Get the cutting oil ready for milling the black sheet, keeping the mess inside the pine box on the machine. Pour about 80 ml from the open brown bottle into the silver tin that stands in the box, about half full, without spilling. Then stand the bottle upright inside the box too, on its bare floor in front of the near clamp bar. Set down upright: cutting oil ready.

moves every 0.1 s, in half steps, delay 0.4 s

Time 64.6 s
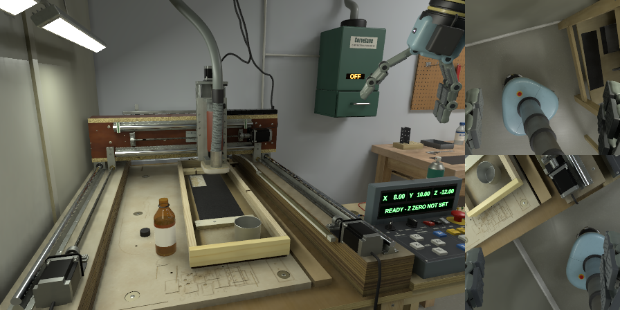C514 R578511381484593532594524475104e665470373 L481520230473593525506476597104e512483140

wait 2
R495502496497496501500
R489506490491490500500
R483510485486484502500
R475514477481478502500
R468516469476470504500
R462514460468464507500
R456512453464460511500
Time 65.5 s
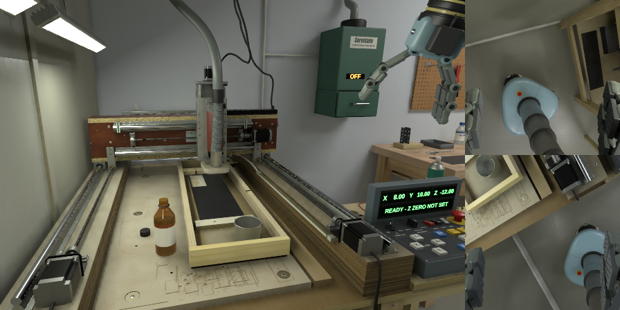C514 R576512380483594528595524478104e664471374 L481520230473593525506476597104e512483140

R451510450459456516500
R447504444456452523500
R442492439452448530500
R442482441449448538500
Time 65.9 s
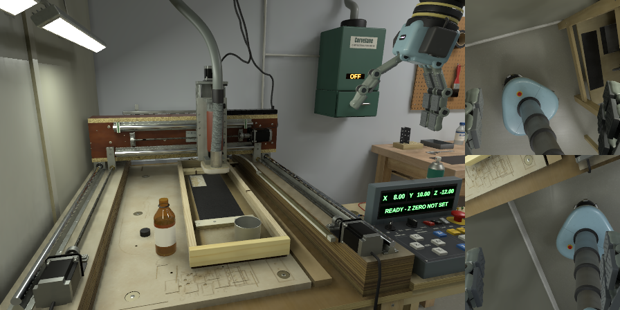C514 R569515373476597505597525495104e661475379 L481520230473593525506476597104e512483140

R439468447445452547500e464580538
R435454456439458558500e457604539
R431438474433468566500e459608529 Le500500500
R425422500428484572500e457616520
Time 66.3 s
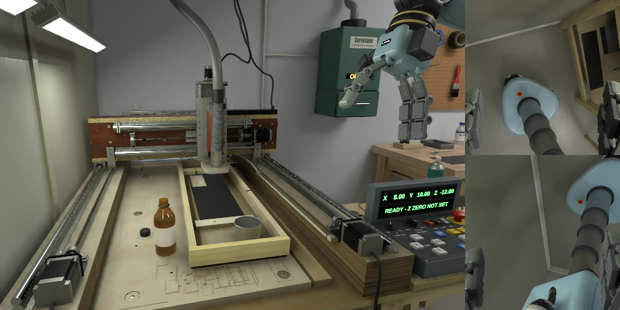C514 R559516362465587465589543517104e656487388 L481520230473593525506476597104e512483140

R417408534419504572500e458624509 Le497502501
R414402579408526563500
R410406630393542544500
R410428681376550523500
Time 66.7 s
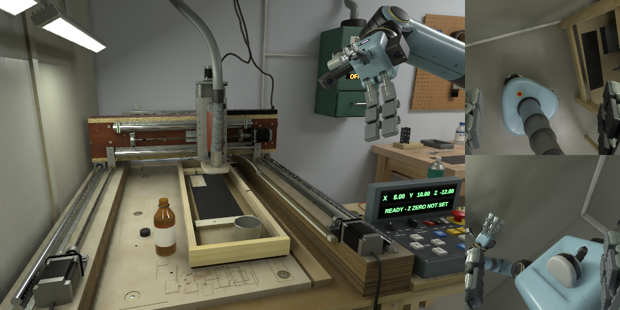C514 R546506354453544424558581511104e648505394 L481520230473593525506476597104e512483140

R416466719361546505500
R423516738350536489500
R430574732344524484500
R431632711341514480500
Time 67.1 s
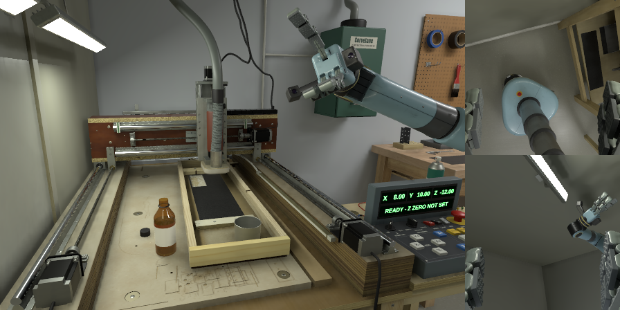C514 R528488372434470431519582446104e640530395 L481520230473593525506476597104e512483140

R427684673341504480500
R422720627348500479500
R417734573366498474500
R414726523388498465500
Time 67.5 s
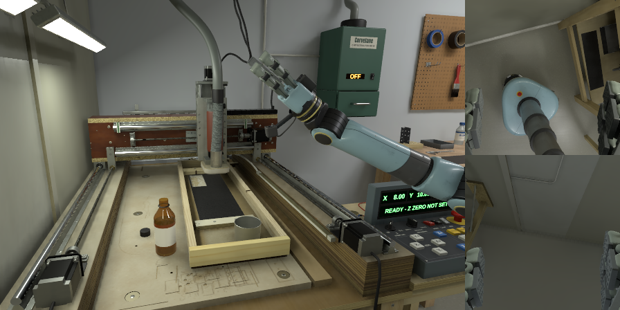C514 R515491412422438492504507400104e628554387 L481520230473593525506476597104e512483140

R417700483417496456500
R428664459449492445500
R440626449479484437500
R452592451501478432500
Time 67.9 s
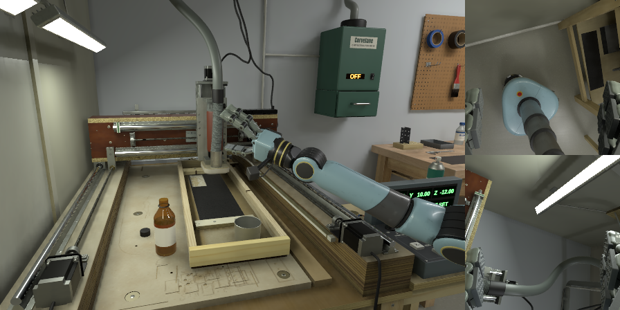C514 R500532439415472545497418442104e615570375 L481520230473593525506476597104e512483140

R464564459520472430500
R476542466530468432500
R487526472535464435500
R497514479535462441500
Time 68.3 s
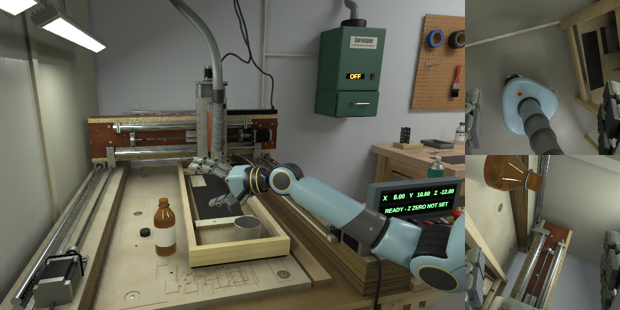C514 R483570432413526541462411477104e599577367 L481520230473593525506476597104e512483140

R502504481532462447500
R508502484528464451500
R508498484523466456500
R509494486520468463500
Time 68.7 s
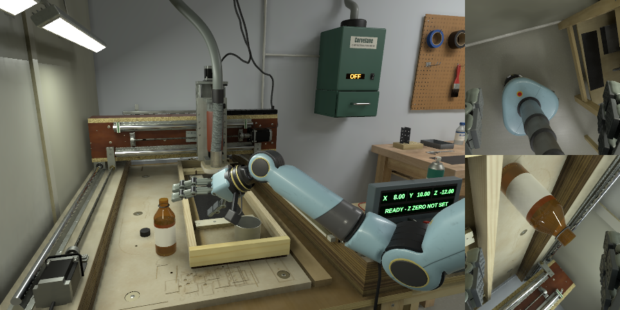C514 R479578425423554533437439453104e585574365 L481520230473593525506476597104e512483140

R511492485515472467500
R512492488512476470500
R510490489509478476500
R507492490507482481500
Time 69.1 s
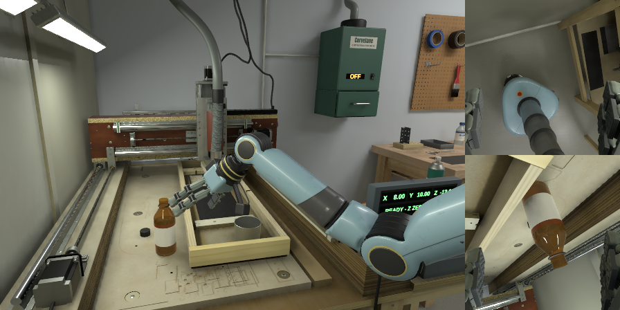C514 R480579421439575527439477424104e576569365 L481520230473593525506476597104e512483140

R508494493505486485500
R505496494502492490500
R504496497503496495500
hold
